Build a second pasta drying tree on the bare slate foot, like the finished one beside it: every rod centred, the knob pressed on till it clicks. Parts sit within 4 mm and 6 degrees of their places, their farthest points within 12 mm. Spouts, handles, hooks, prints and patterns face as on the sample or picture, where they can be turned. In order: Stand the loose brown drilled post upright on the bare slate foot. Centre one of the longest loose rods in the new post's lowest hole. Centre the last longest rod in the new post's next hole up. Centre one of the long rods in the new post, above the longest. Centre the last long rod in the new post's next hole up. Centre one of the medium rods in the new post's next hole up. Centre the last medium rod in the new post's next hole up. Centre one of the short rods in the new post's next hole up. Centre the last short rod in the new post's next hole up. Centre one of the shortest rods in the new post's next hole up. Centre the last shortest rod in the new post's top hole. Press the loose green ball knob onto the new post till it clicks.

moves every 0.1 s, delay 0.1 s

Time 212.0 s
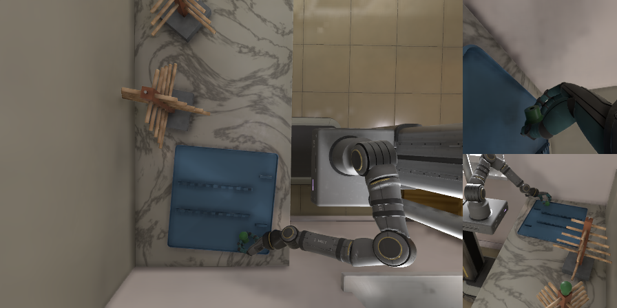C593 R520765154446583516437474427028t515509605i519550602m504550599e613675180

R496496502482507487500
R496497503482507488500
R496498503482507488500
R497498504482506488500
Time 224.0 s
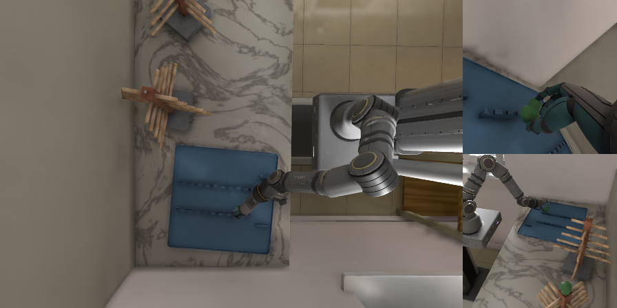C593 R516756188469591474430459441028t511519606i523568606m503550600e588658232

R495485501500502500500
R489469501500504500500
R479455503500506500500
R471449504500507500500
R463447507500508500500
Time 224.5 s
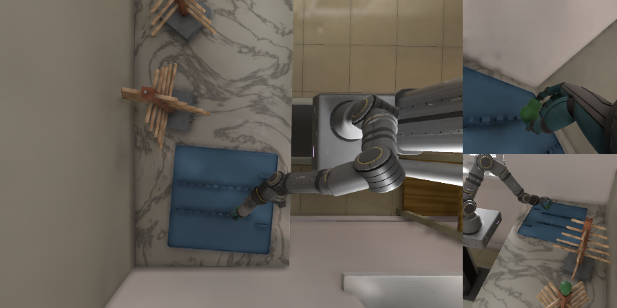C593 R513747188468591476428460444028t511519606i523568606m503550600e591654235

R459447509500508500500
R458449512500509500500
R457450515500509500500
R458451518500509500500
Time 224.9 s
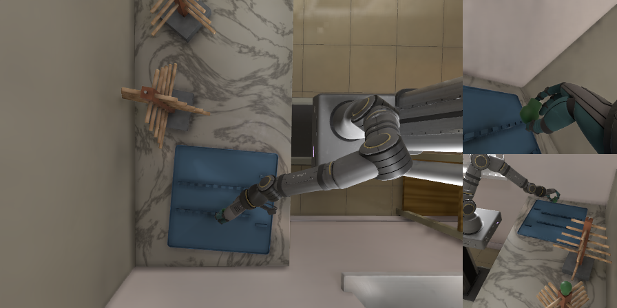C593 R499730190466592479423460451028t511519606i523568606m503550600e591650243

R458451522500508500500
R459451525500508500500
R459452529500508500500
R461454532499509500500
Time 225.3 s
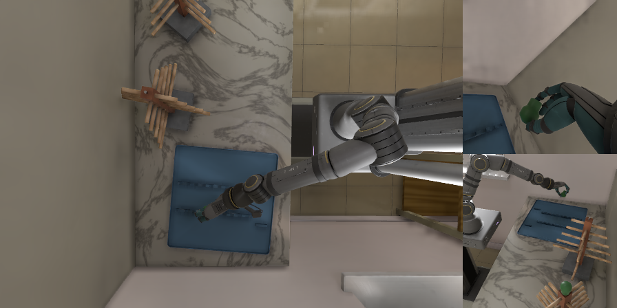C593 R485713197464592483418460459028t511519606i523568606m503550600e586649251

R462455536499509501500
R465457539499508501500
R467458542500508500500
R469460545500508500500
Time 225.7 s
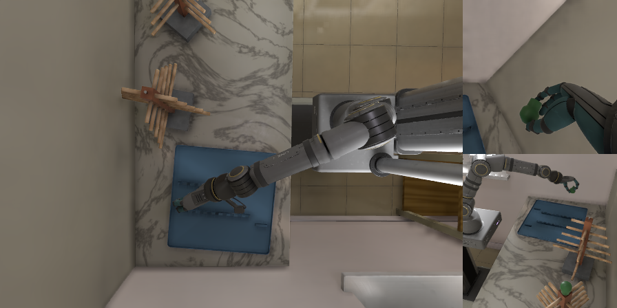C593 R473699207463592486415460467028t511519606i523568606m503550600e581650259

R471461547500509500500
R474463550500508500500
R477466553500508500500
R479469556500508500500
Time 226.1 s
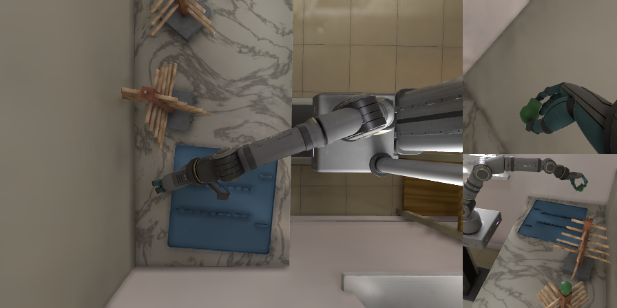C593 R462684225462592490411460477028t511519606i523568606m503550600e576652264

R482471558500509500500
R485474560500509500500
R487477562500509500500
R489481564500508500500
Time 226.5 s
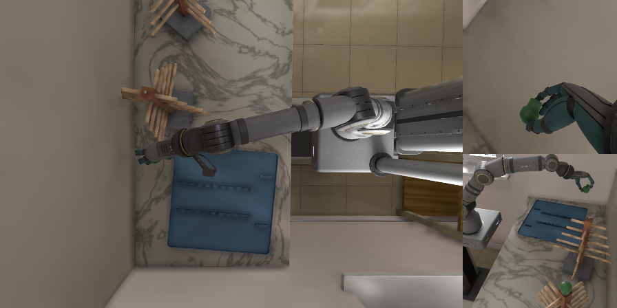C593 R455674245461592494409461486028t511519606i523568606m503550600e573654269

R491485565500508500500
R493491565500508500500
R495496563500509500500
R494506555500508500500
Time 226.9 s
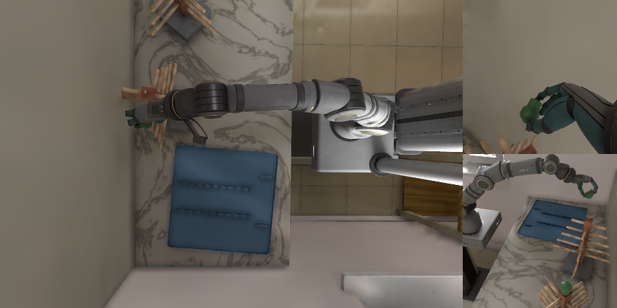C593 R452668267461592497408461494028t511519606i523568606m503550600e569658275

R494513544500507500500
R492518528
R492518515500503500500
R493516506
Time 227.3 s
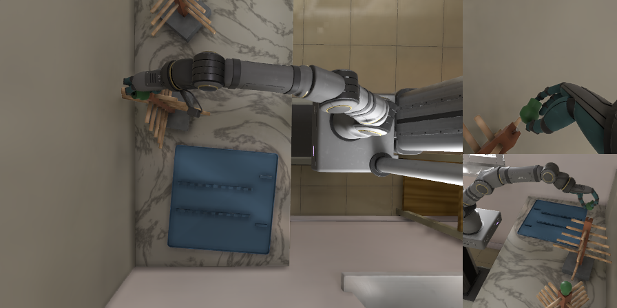C593 R450671283461592500408461502028t511519606i523568606m503550600e568660280

R495512502
R497506500
hold
hold
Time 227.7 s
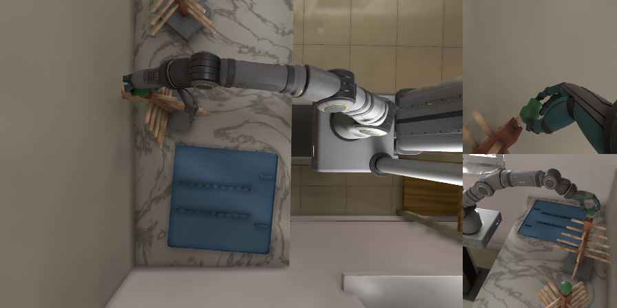C593 R448676285461592501408461503028t511519606i523568606m503550600e566661280

R500500500
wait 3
R503492501
R507485500
R514478496500500498500
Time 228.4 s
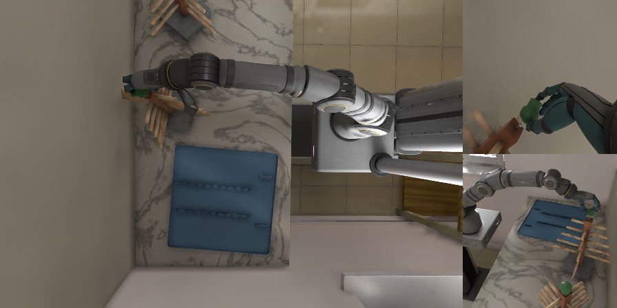C593 R448676285461592501408461503028t511519606i523568606m503550600e566662280

R520479490500501495500
R525492481500501493500
R529508473500502491500
R529523468500502491500
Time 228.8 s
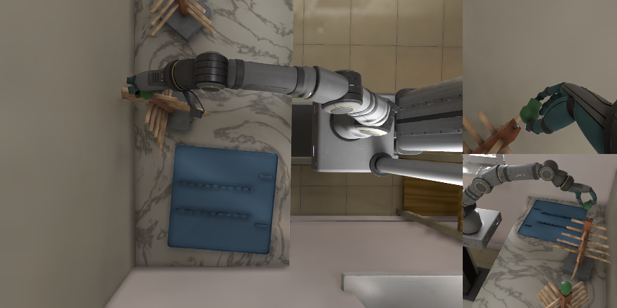C593 R454670281465594501406465504028t511519606i523568606m503550600e570657278

R527532467501502490500
R524537468500501490500
R522539469500501490500
R521541470500502490500
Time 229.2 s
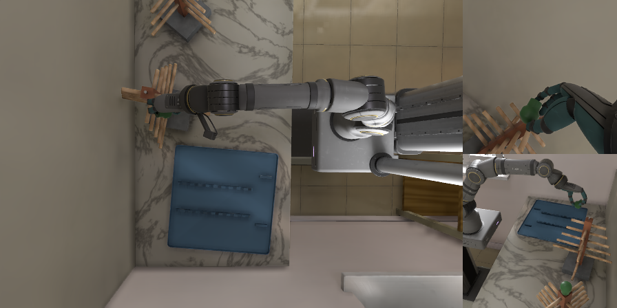C593 R464680270476597502403476506028t511519606i523568606m503550600e578650273

R520542470500502490500
R519543470500502490500
R519543471500501490500e500500493
R518544471500501490500
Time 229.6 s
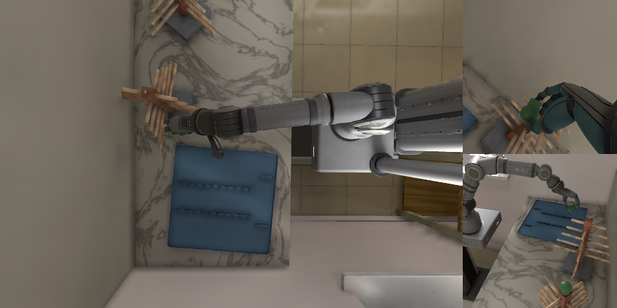C593 R471694259487599503401487508028t511519606i523568606m503550600e581648269

R518544472500502490500
R517545472500502490500
R517546473500502490500
R516546473499501491500
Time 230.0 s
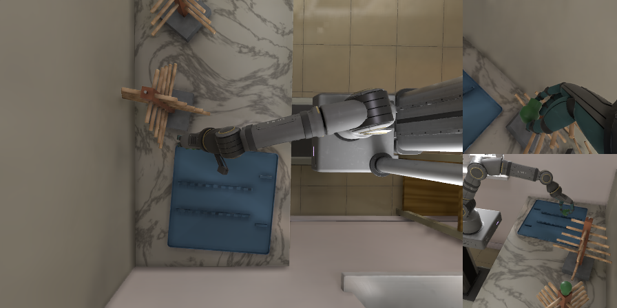C593 R478710249499600503401499510028t511519606i523568606m503550600e580649266

R515546474499501491500
R515547474499501491500
R515548476499502490500
R514549477499502490500
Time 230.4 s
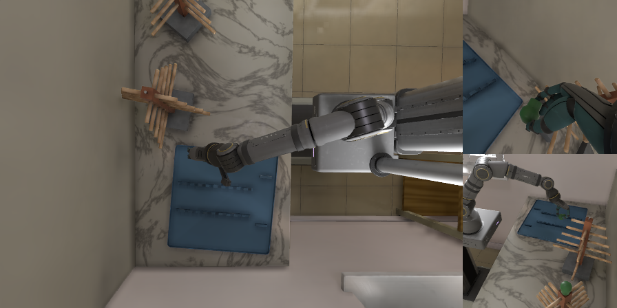C593 R483726239510599502401510512028t511519606i523568606m503550600e576652262

R513549478499502490500
R512550479499502491500
R511550481499501491500
R508550485499501491500
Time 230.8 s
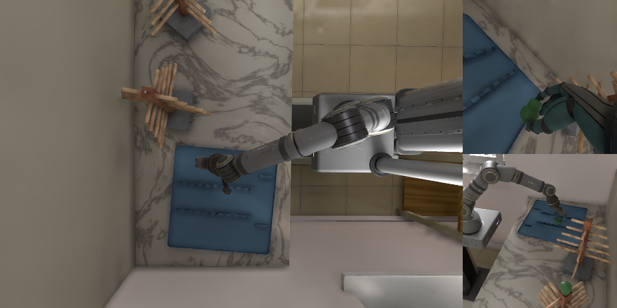C593 R488743231522598501403521514028t511519606i523568606m503550600e570659258

R506548490499501492500
R503542494500501494500
R502535498
R501526500
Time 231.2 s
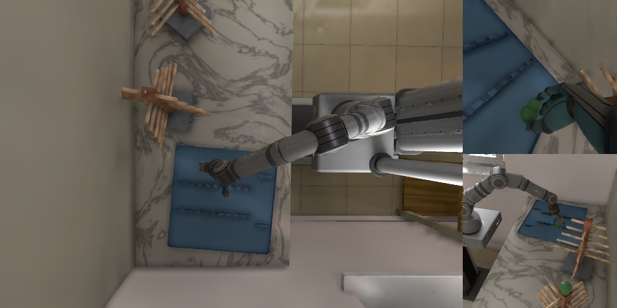C593 R491760227531595500406531515028t511519606i523568606m503550600e563667254

R500519501
R500510501
hold
hold
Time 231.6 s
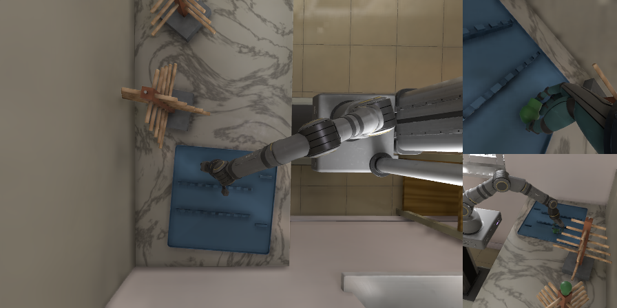C593 R491768227532595500406532515028t511519606i523568606m503550600e561672253

hold
Rt500513498i498492499m500494497
Rt500504499i499497500m500498499
Rt500499500i500501500m500501500
